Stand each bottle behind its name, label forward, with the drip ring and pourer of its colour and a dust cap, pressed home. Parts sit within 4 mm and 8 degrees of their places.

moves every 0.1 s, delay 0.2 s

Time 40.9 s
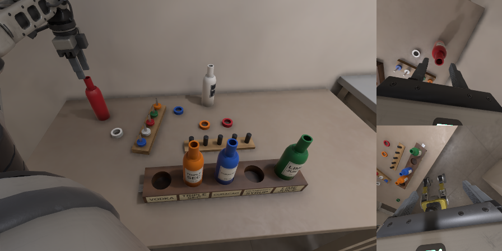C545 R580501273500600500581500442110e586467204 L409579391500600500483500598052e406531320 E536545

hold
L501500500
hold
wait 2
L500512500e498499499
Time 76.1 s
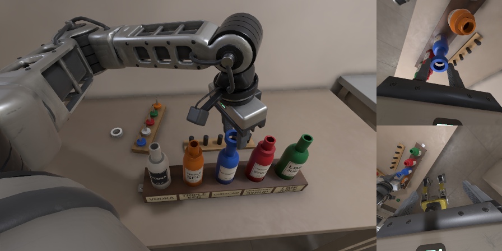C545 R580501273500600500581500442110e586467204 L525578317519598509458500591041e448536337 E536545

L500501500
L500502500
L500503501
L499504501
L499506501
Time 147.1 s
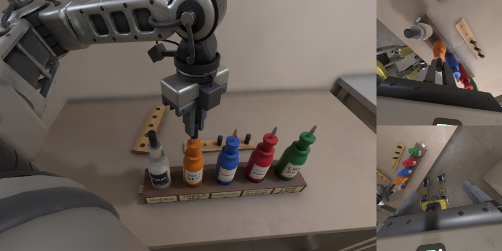C545 R580502273500600500581500442110e587467204 L502571316500600500577500564016e433527335 E536545

L500516500
L500515500
L500515500
hold
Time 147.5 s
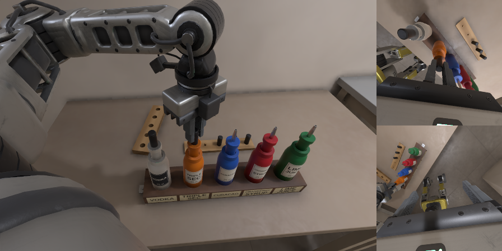C545 R580502273500600500581500442110e587468205 L502575316501600501577499564016e433529335 E536545

hold
hold
L499507500
L499502500499500501516
L500501500
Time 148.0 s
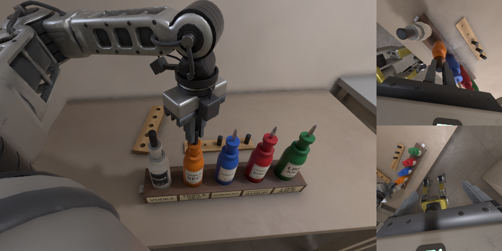C545 R580502273500600500581500442110e587468205 L502575316500600500577499564016e433530335 E536545

L500500500500500500500
hold
L500497500
L500486500
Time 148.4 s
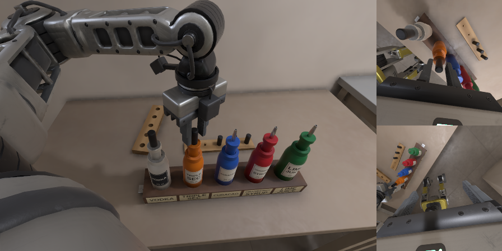C545 R580502273500600500581500442110e587467204 L502575316500600500577500564032e433529335 E536545

L501472501
L503466503e506483501
L506469506500500500504
L511484512
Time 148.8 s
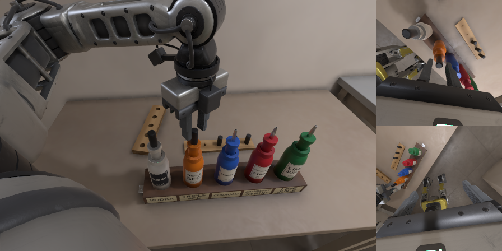C545 R580502273500600500581500442110e587467204 L502567316500600500577500564032e434525335 E536545

L517502517
L519515520
L520521521
L524530525
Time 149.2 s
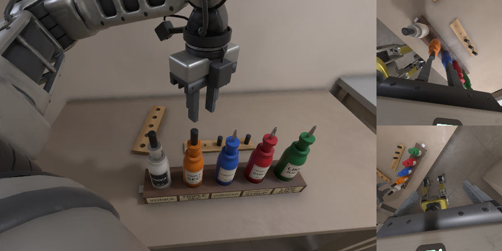C545 R580503273500600500581500442110e587468204 L508563322500600500577500564036e440525336 E536545

L529538530
L531544533
L532545533
L531545533
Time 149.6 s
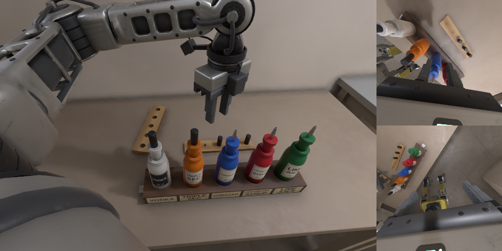C545 R580503273500600500581500442110e587468204 L519577334500600499577501564036e449532338 E536545

L531545532
L529547530
L526549527
L518543518
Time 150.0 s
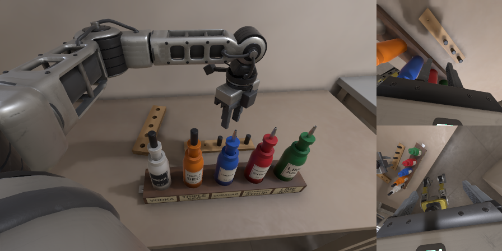C545 R580503273500600500581500442110e587468204 L532596347500600499577501564036e463540337 E536545

L509534510
L504519504
hold
hold
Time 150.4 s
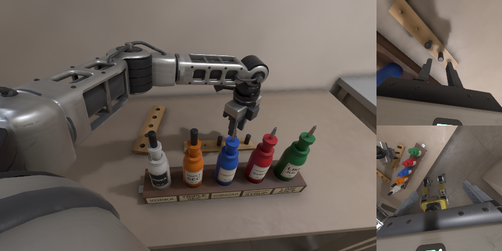C545 R580503273500600500581500442110e587468204 L538614354500600499577501564036e470547335 E536545

hold
L500516500
L500530500
L500525500
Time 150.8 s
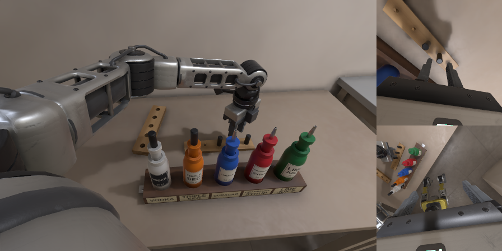C545 R580503273500600500581500442110e587468204 L539614355500600500577500564036e471548334 E536545

L500510501500500500464
hold
hold
hold
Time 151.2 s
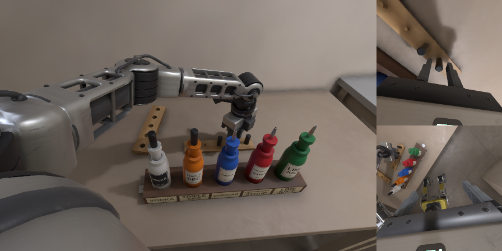C545 R580503273500600500581500442110e587468204 L539623355500600500577500564016e472551333 E536545

L500498500
L500486500
L499471499
L494457495
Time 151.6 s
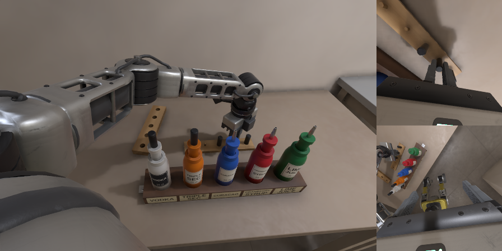C545 R580503273500600500581500442110e587468204 L539619354500600500577500564016e471550334 E536545

L488448490e479473509
L482446483
L479448476
L479449471
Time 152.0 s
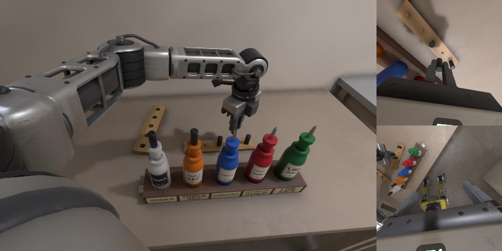C545 R580503273500600500581500442110e587468204 L533597349500600500577499564016e463540337 E536545

L480450468
L484451465
L488451463
L493453462
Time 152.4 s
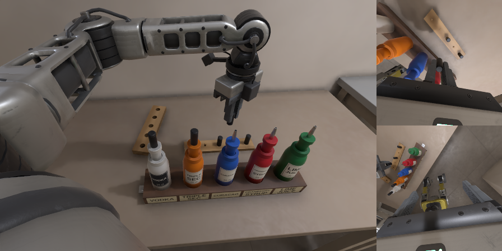C545 R580503273500600500581500442110e587468204 L525575335501600500577499564016e454531338 E536545

L497457463
L500470468e509477498
L502486475e505479498
L502505485e503492499
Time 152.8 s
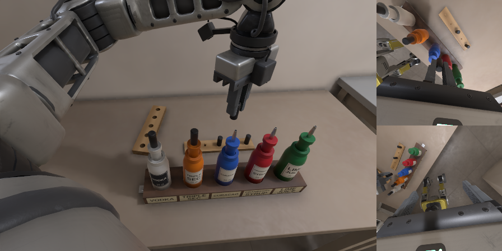C545 R580503273500600500581500442110e587468204 L524560322500600500577500564016e455522338 E536545

L501517493
L500515498500500500500
hold
hold
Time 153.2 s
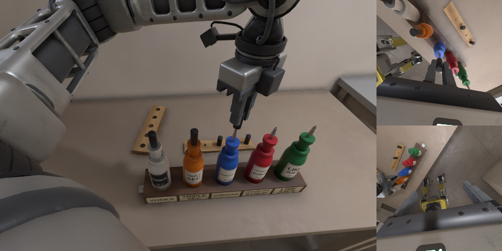C545 R580503273500600500581500442110e587468204 L524564317500600500577500564016e456521338 E536545

hold
L500501501
L500504502
L500509501
L501513500
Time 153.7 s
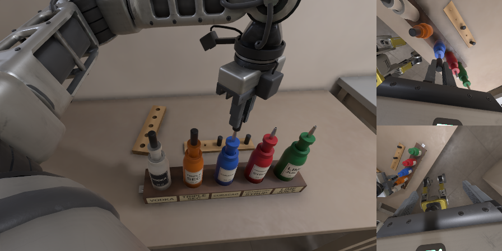C545 R580503273500600500581500442110e587468204 L524565317500600500577500564016e456521338 E536545

L501514500
L500515500
L499516500
L500515500
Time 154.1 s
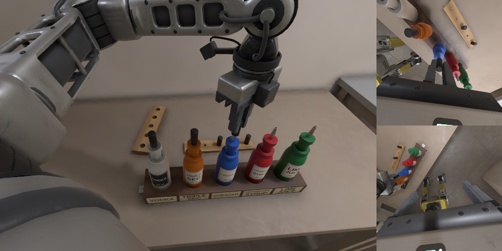C545 R580503273500600500581500442110e587468204 L525570318500600500577500564016e456524338 E536545

L500515500
L500514500
L500516500
hold
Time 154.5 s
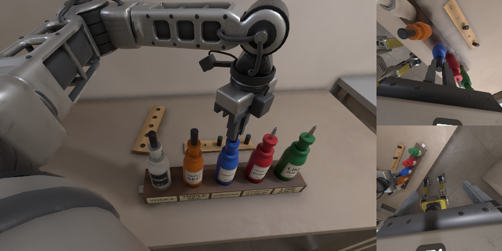C545 R580503273500600500581500442110e587468205 L525575318500600501577499564016e456526339 E536545

hold
hold
L500508501
L500502501499500501516
L500501501
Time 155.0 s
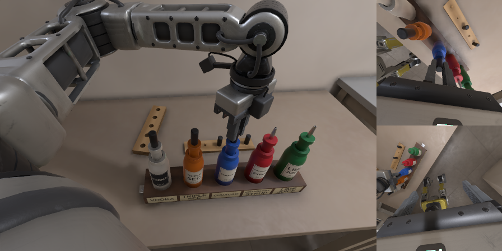C545 R580503273500600500581500442110e587468204 L525575318500600500577500564016e456526338 E536545

L500500500
hold
L500497500
L500486500
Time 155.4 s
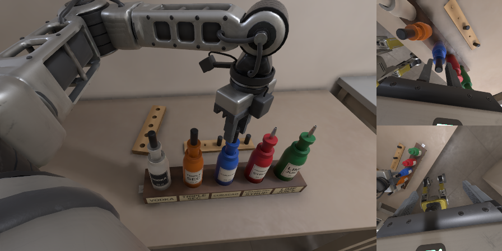C545 R580503273500600500581500442110e587468204 L524575318500600500577500564032e456526338 E536545

L500474501
L498471502
L495476504500500500504
L489493512
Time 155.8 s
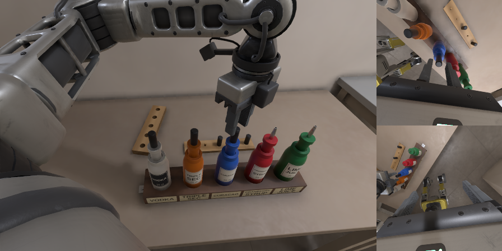C545 R580503273500600500581500442110e587468204 L524565318500600500577500564032e456522338 E536545

L483512521
L481530529
L483540535e475515498
L490545538
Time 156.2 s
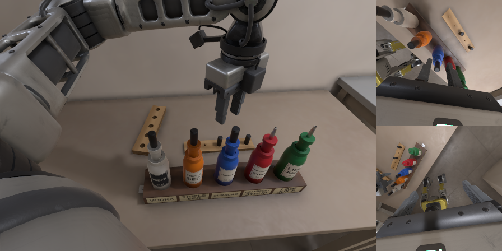C545 R580503273500600500581500442110e587468204 L518569326500600500577500564036e447525338 E536545

L499545539
L510545537
L518547534
L522548529
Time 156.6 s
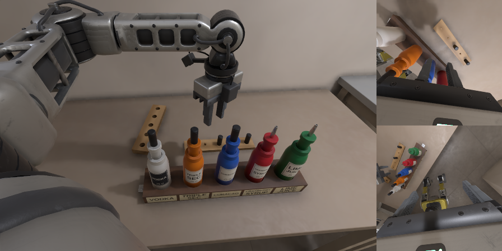C545 R580502273500600500581500442110e586467204 L518590345500600499577501564036e445532337 E536545

L522548523
L517542514
L511533507
L505518502
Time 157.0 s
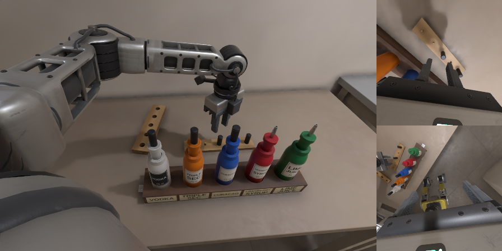C545 R580502273500600500581500442110e586467204 L525608353499600499577501564036e456540337 E536545

L502506500
hold
hold
L500516500
L500529500
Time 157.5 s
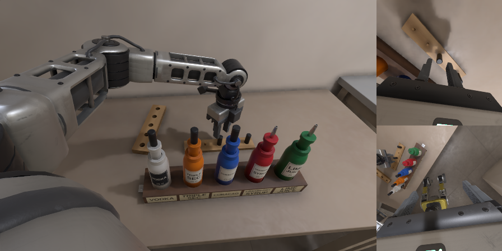C545 R580502273500600500581500442110e586467204 L526613354500600500577500564036e458543337 E536545

L500524500
L501510500500500500464
hold
hold
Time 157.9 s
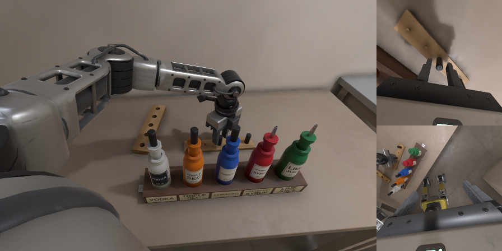C545 R580502273500600500581500442110e586467204 L526621354500600500577500564030e459547336 E536545

hold
L500498500
L500485500
L501469499
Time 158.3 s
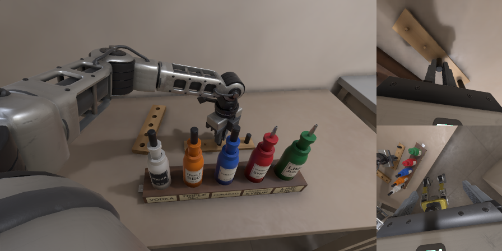C545 R580502273500600500581500442110e586467204 L526621353500600500577501564016e459547336 E536545

L508454494
L517447486500500500500
L527446479
L533449475
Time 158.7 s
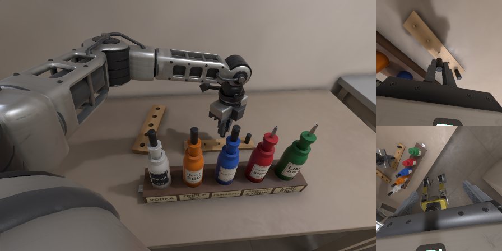C545 R580502273500600500581500442110e587467204 L530603351500600500577500564016e459539337 E536545

L536452472
L538453471
L538454471
L538454471
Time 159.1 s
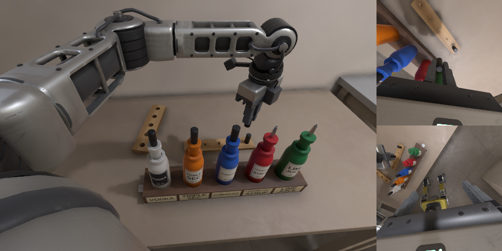C545 R580502273500600500581500442110e586467204 L547579338500600500577500564016e473530336 E536545

L537454471
L537457472
L533469475
L526484479
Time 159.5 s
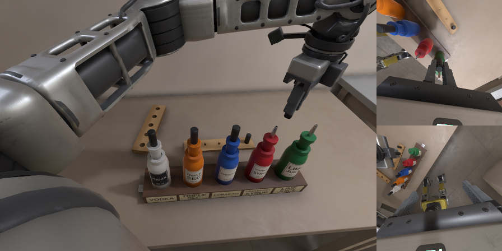C545 R580502273500600500581500442110e586467204 L563560325500600500577500564016e491520329 E536545

L515505488
L507518496
L502516500
hold
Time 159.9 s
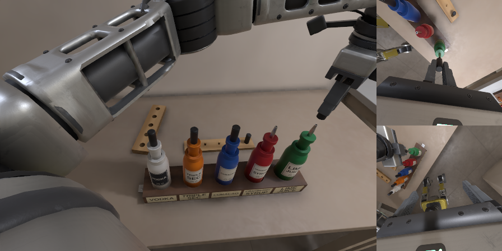C545 R580502273500600500581500442110e586467204 L569563321500600500577500564016e498519324 E536545

hold
hold
L499502500
L499504500
